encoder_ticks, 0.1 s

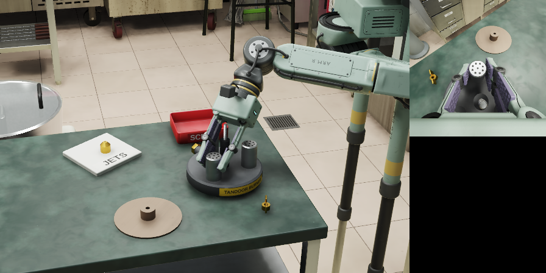R joints -108 101 75 128 118 81 -76, 608 380 73, 47 58 -67, 78 -63 0, 32. Torso joints 547. Base. Camera 784 1562 803, -11 -86 -49, -99 13 0
818,3203,2896,3508,3387,2969,1188,32,547,0,0,2048

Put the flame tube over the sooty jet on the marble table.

818,3202,2896,3508,3388,2969,1188,48,547,0,0,2048
